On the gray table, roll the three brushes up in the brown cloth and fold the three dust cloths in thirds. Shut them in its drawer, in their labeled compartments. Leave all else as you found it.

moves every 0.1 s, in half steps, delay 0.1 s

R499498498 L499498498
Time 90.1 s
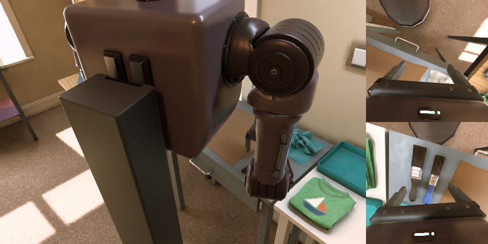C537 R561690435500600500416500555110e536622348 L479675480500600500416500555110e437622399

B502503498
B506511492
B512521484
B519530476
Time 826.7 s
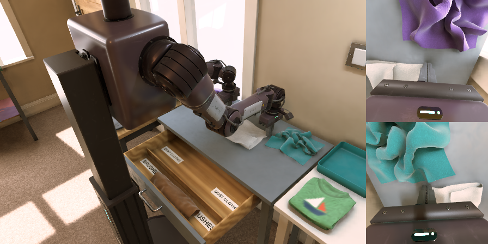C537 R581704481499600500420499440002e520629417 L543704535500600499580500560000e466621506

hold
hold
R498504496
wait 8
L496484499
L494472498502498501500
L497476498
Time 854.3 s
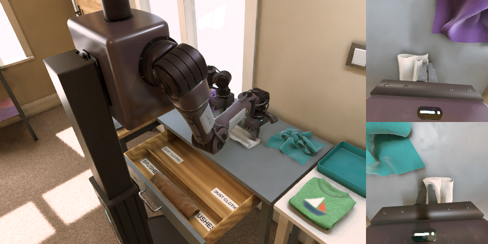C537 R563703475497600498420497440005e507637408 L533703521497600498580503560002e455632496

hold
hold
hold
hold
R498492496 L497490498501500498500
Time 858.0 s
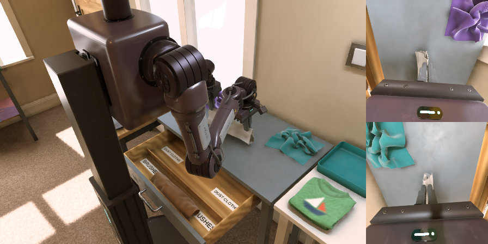C537 R553681467510599508421513440005e501642387 L519681511510599508579487560003e440641472

hold
hold
hold
hold
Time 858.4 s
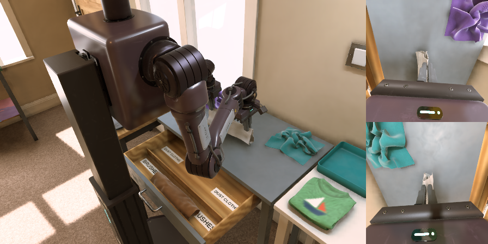C537 R553681467510599508421513440005e501642387 L520681511510599508579487560003e440641472

hold
hold
hold
hold
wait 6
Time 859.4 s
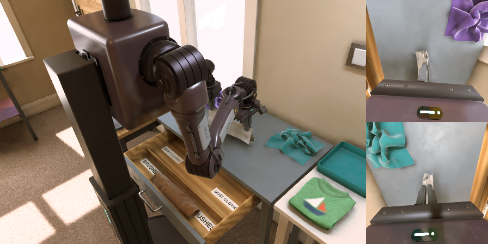C537 R553681467510599509421513440005e501642387 L519681511510599508579487560003e440641472

hold
hold
hold
hold
hold
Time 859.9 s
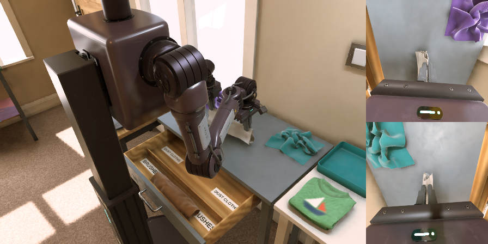C537 R553681467510599508421513440005e501642387 L520681511510599508579487560003e440641472

hold
hold
hold
hold
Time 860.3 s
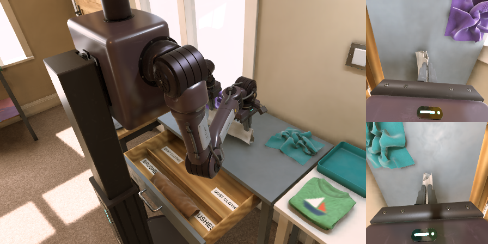C537 R553681467510599509421513440005e501642387 L520681511510599508579487560003e440641472

hold
hold
hold
hold
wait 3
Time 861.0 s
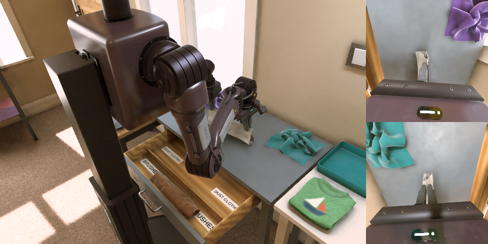C537 R553681467510599509421513440005e501642387 L520681511510599508579487560003e440641472

hold
hold
hold
hold
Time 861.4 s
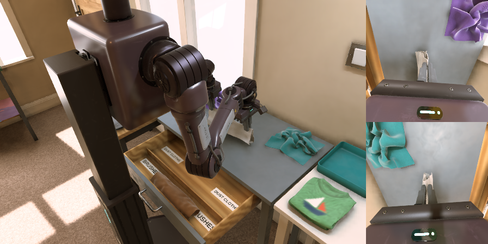C537 R553681467510599509421513440005e501642387 L520681511510599508579487560003e440641472

hold
hold
hold
hold
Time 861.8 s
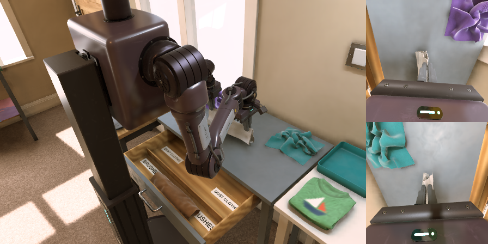C537 R553681467510599509421513440005e501642387 L520681511510599508579487560003e440641472

hold
hold
hold
hold
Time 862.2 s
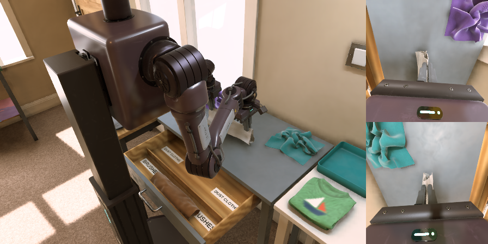C537 R553681467510599509421513440005e501642387 L520681511510599508579487560003e440641472

hold
hold
hold
hold
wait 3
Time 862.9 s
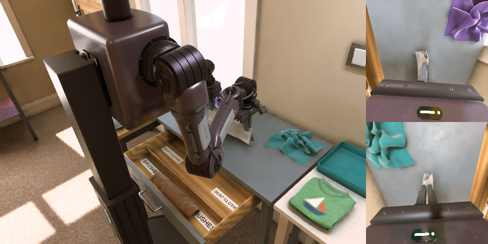C537 R553681467510599509421513440005e501642387 L520681511510599508579487560003e440641472

hold
hold
hold
hold
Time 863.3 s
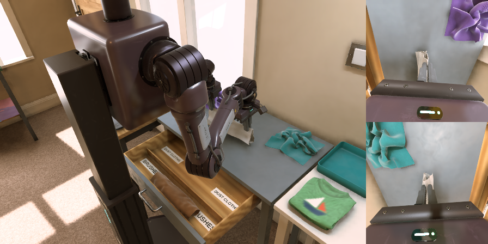C537 R553681467510599509421513440005e501642387 L520681511510599508579487560003e440641472

hold
hold
hold
hold
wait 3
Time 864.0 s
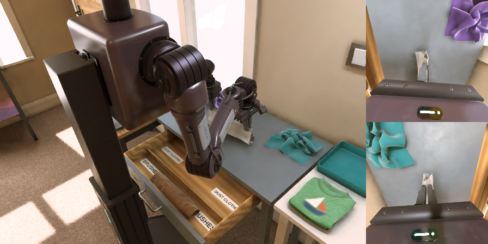C537 R553681467510599509421513440005e501642387 L520681511510599508579487560003e440641472

hold
hold
hold
hold
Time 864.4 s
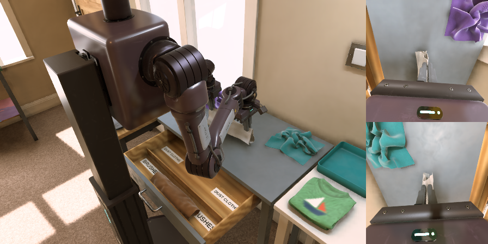C537 R553681467510599509421513440005e501642387 L520681511510599508579487560003e440641472

hold
hold
hold
hold
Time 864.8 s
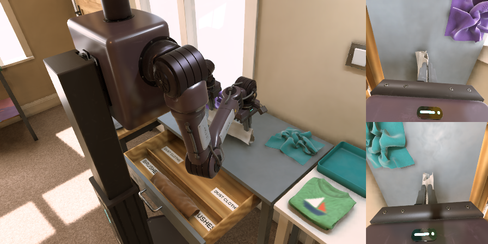C537 R553681467510599509421513440005e501642387 L520681511510599508579487560003e440641472

hold
hold
hold
hold
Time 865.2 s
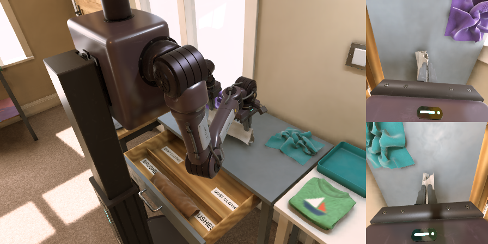C537 R553681467510599508421513440005e501642387 L519681511510599508579487560003e440641472

hold
hold
hold
hold
